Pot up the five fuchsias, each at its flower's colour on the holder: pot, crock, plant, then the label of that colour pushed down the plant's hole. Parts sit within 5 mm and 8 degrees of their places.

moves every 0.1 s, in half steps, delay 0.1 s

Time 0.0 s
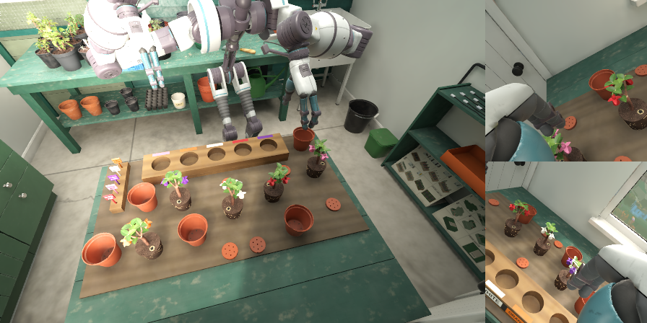C550 R422599434500600501540501408119t521486652i530630654m506630655e339620501 L546619405499600500461500592119t522514652i530370654m506370654e620600501

hold
R500502500
L500502500
Re500500504 Le500494504
Re502498506 L500502500e502490506
R500502500e501498508 Le502486506
Re501500508 L500508500e501488508
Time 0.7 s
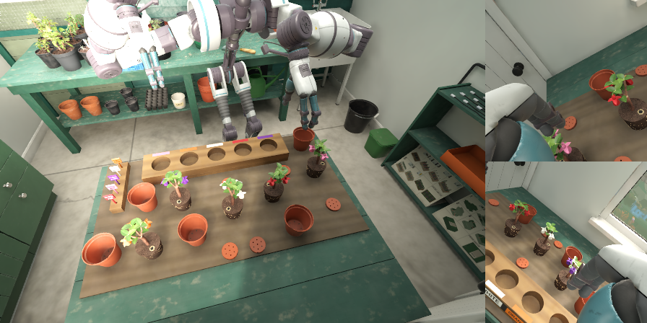C550 R422599434500600501540501408119t521486652i530630654m506630655e339620502 L546619405499600500461500592119t522514652i530370654m506370654e620598501

Re501496510 Le501482510
Re503494512 L502502500e499478512
Re503496514 Le499478514
R500502500e505494516 L500502500e499474514
R500504500e505494518 L500506500e497474514
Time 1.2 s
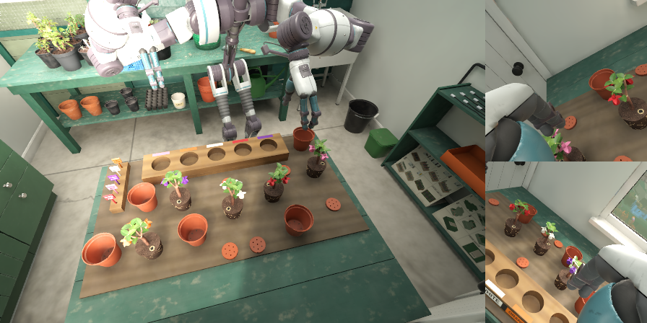C550 R422599434500600501540501408119t521486652i530630654m506630655e340619505 L546619405499600500460500592119t522514652i530370654m506370654e620592504

Re505492518 Le497472516
Re505490518 Le495472516
R500502500e505490520 Le493474518
Re504488522 L500502502e491470519
Re504486524 Le491464521
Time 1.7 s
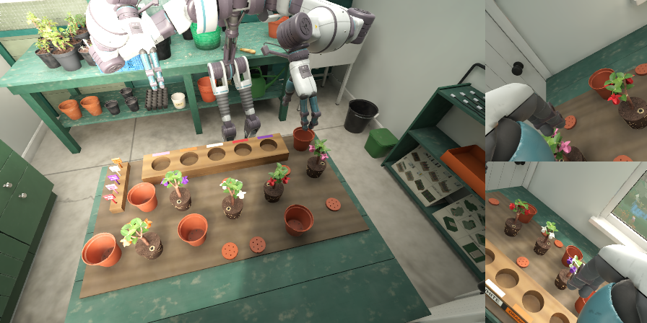C550 R422599434500600501540501408119t521486652i530630654m506630655e341616510 L546619405499600500460500592119t522514652i530370654m506370654e618584508

Re504484524 Le489464521
R498500500e504484524 L500500502e487464521
Re502484522 Le484462523
R500500500e503486520 L500498500e485468521
R500500500e503488514 Le485476517
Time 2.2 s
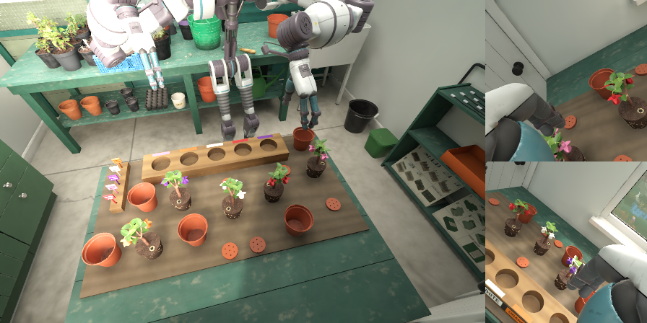C550 R422599434500600501540501408119t521486652i530630654m506630655e341612516 L546619405499600500460500592119t522514652i530370654m506370654e614575514

R500498500e501492510 L500500500e489484513
R500496500e500494506 Le493486510
L502496500
hold
hold
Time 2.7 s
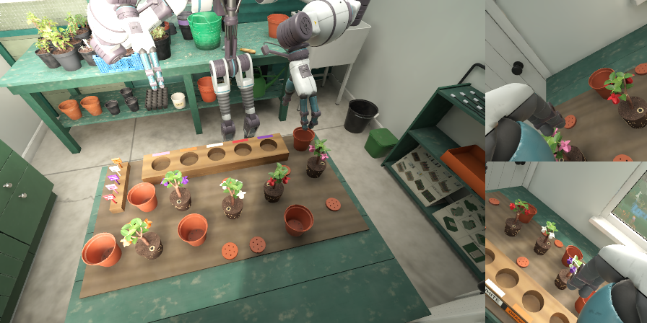C550 R422599434500600501540501408119t521486652i530630654m506630655e341611518 L546619405499600500460499592119t522514652i530370654m506370654e613572516

hold
hold
hold
hold
B503497496
L500498500 B507492491
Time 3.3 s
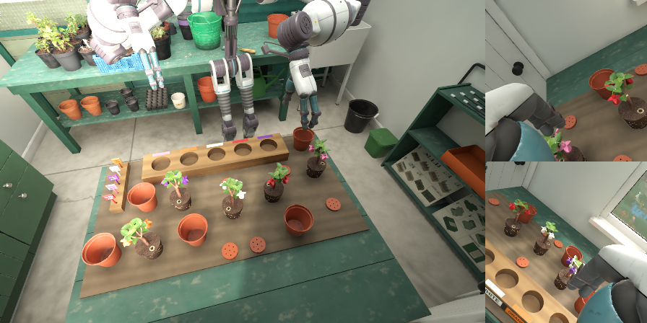C550 R422599434500600501540501408119t521486652i530630654m506630655e341611518 L546619405499600500460500592119t522514652i530370654m506370654e612572515

B511486485
B515480480
B519476475
B523472471
B525468467
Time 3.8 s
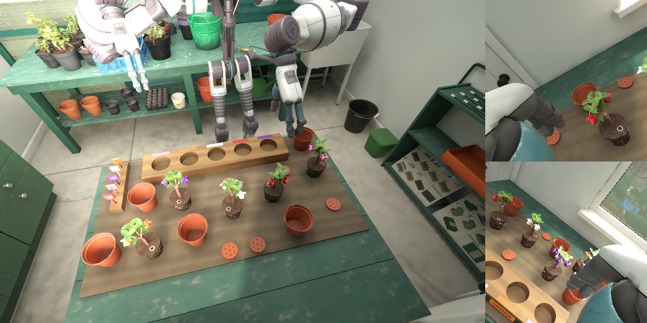C550 R405599428500600501533501406119t521486652i530630654m506630655e329611518 L527619391499600500467500594119t522514652i530370654m506370654e600572494

B527465464
B528463461
B530461460
B530461459
B530461459
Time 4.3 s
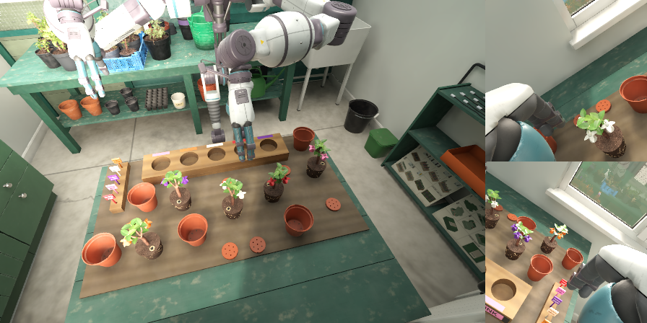C550 R372599420500600501520500402119t521486652i530630654m506630655e308611519 L487619367499600500480500598119t522514652i530370654m506370654e572572458

B529462460
B528463462
B526466465
B524469468
B522473472
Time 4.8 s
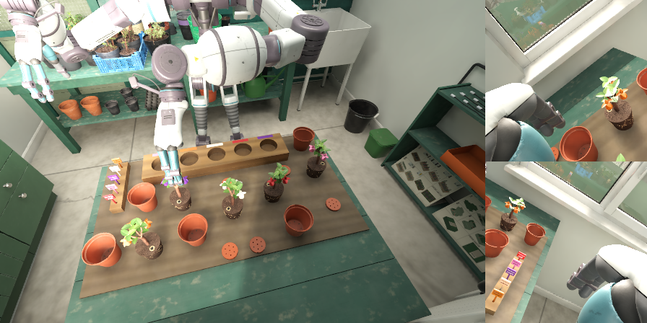C550 R336599417500600501506501400119t521486652i530630654m506630655e288611524 L444619348499600500494500600119t522514652i530370654m506370654e542572428

B518477476
B514482481
B510488486
B506493492
hold
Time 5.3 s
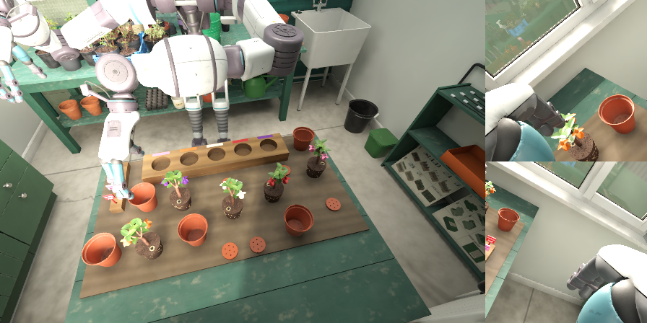C550 R318599417501600501499501400119t521486652i530630654m506630655e279611527 L420619341499600500501500600119t522514652i530370654m506370654e526572415

hold
hold
hold
hold
hold
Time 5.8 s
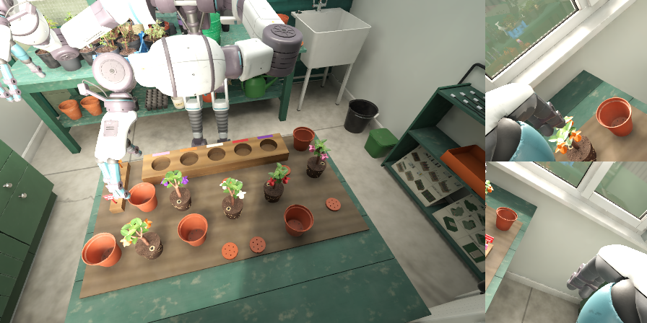C550 R318598418500600501499501400119t521486652i530630654m506630655e279611527 L420619341499600500501500600119t522514652i530370654m506370654e526572415

hold
hold
hold
R513506491t500502501i500498501m500497500 L518500497t500498501i500502501m500503500
R527514480t500501500i500499500m500499500 L540498495t500499500i500501500m500501500
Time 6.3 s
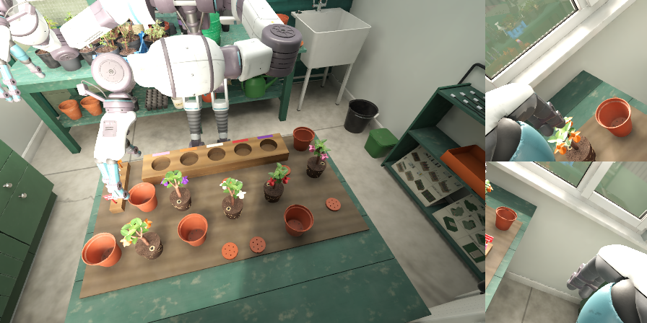C550 R318599418500600501499501400119t521486652i530630654m506630655e279610527 L420619341499600500501500600119t522514652i530370654m506370654e527572415

R553526462500498500500t500507502i500496501m500498500 L577498489t500493502i500504501m500502500
R576534447500496500500t500503501i500498501m500499500 L605496487t500497501m500501500e582496530
R584538442500494500500t500504501i500497501e489462449 L619498484m500503500e590494536
R582538442498494500500t500499500i500499500m500497500e502484438 L615498486e584496538
R578540441498494500500t500499500e517518425 L609500487502502500500e577500539
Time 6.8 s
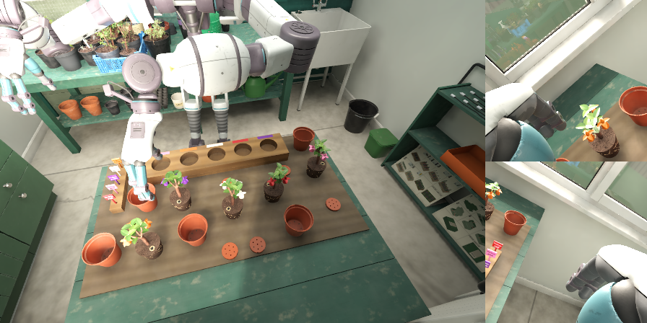C550 R334607406500600502502502400114t521492654i530625655m506628654e276601516 L443618338499600500501500600115t522509653i530374655m506373654e546571423

R578542439498494498500e534544414 L609500487e577498541
R582544438498492498500e548560409 L615500484e575498545
R591546434498492500500 L625504483e577500549
R597546431498492500500 L635504483500500500500e575500553
R599548431498492500500 L637508485e570500555
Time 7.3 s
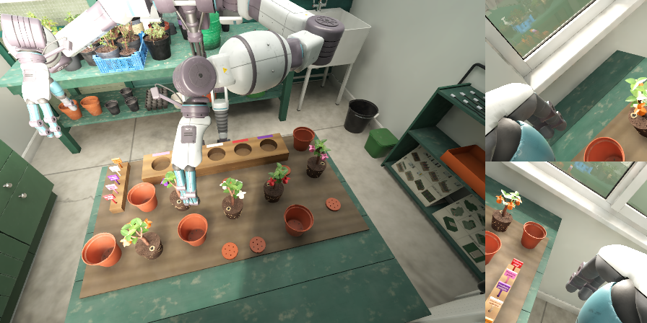C550 R356618390500600501508501400115t521491653i530625655m506625654e289616492 L473618334499600500502500600114t522509653i530375655m506374654e566571435

R597546431498492500500 L635508483e564498555
R595548430498492500500 L633514485500502500500e559502552
R595550430498492500500 L631520485e553504552
R595550430498492500500 L631526485e547506547
R595548430498492500500 L629532483e539506545
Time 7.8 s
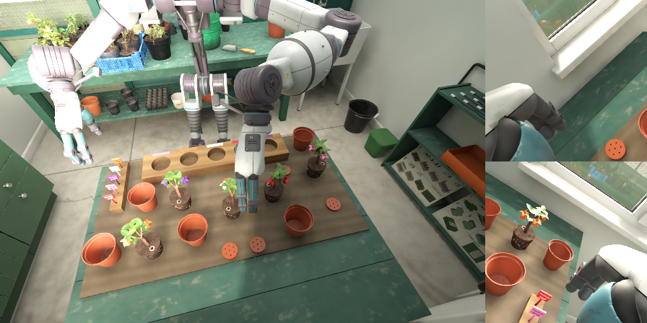C550 R381630371500600501515501401114t521491653i530625655m506625654e309627471 L509622330499600500503500600114t522509653i530375655m506374654e581572448

R595552430500492500500 L627546485500500498500e533512540
R595546430498492500500 L617552486e528514534
R589548434498494500500 L599576489e518524527
R578544441 L575584493500500500500e511528519
R555528456 L540564495
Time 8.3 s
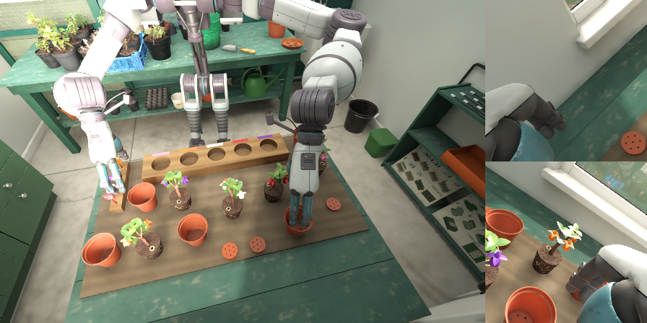C550 R406643354499600501522501402114t521491653i530625655m506625654e330633455 L538637326500600501504499600114t522509653i530375655m506374654e587577456

R532518476 L514546499
R511510491 L498524502
hold
L498498502
hold
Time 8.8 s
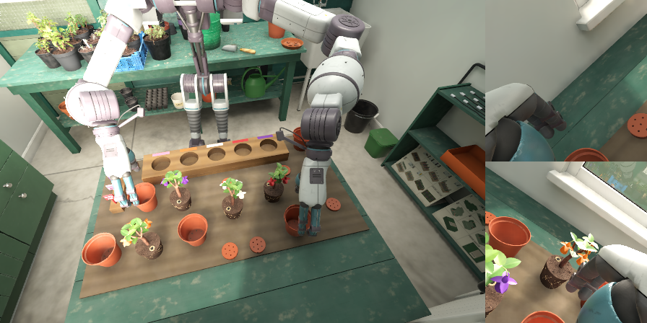C550 R412646349499600500522500402114t521491653i530625655m506625654e334634453 L542645325500600500504500600114t522509653i530375655m506374654e587579457

hold
hold
L500500498
L500500500
L500500500
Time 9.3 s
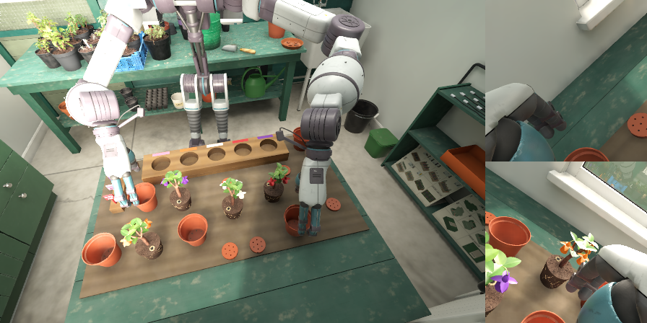C550 R412646349500600500522500402114t521491653i530625655m506625654e334634453 L542645325500600500504500600114t522509653i530375655m506374654e587579457

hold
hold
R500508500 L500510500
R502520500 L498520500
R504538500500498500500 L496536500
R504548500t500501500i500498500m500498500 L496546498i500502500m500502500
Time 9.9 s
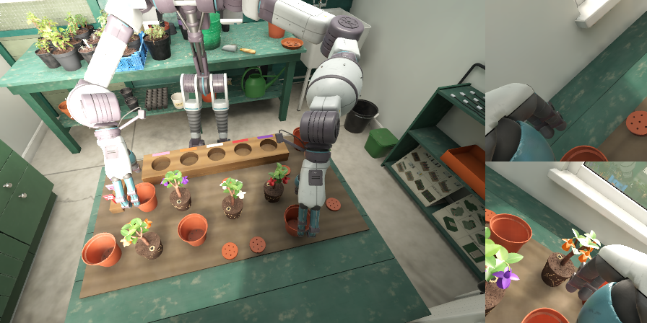C550 R413650349500600500522500402114t521491653i530625655m506625654e334635454 L542649325500600500504500600114t522509653i530375655m506374654e586581456

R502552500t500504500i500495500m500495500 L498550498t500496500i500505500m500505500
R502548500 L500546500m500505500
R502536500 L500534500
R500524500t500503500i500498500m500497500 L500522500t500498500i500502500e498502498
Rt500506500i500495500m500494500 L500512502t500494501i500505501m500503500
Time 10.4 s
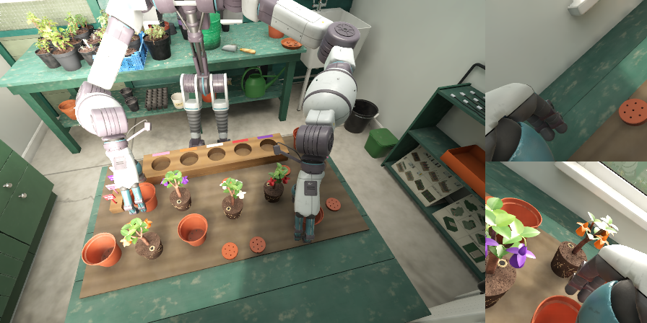C550 R413660349500600500523500403106t521494653i530620655m506621654e335639458 L541659325500600500504500600105t522505653i530380655m506379654e585585456

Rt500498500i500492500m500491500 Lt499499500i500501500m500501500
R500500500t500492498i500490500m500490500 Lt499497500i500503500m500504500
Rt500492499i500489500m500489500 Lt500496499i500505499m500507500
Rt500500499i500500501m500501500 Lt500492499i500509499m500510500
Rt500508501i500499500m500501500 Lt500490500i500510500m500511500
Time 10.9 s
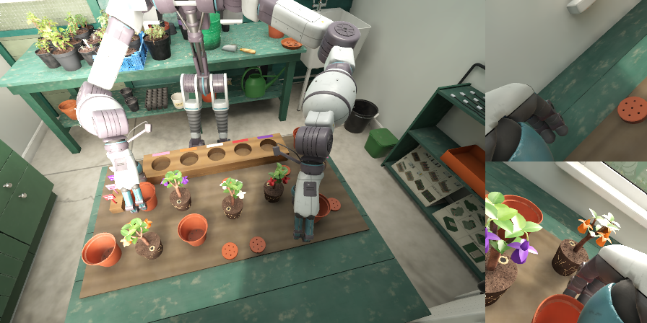C550 R413662349500600500523500403096t521491653i530607655m506607654e335639458 L541660325500600500504500600089t522498653i530388654m506387654e585584456

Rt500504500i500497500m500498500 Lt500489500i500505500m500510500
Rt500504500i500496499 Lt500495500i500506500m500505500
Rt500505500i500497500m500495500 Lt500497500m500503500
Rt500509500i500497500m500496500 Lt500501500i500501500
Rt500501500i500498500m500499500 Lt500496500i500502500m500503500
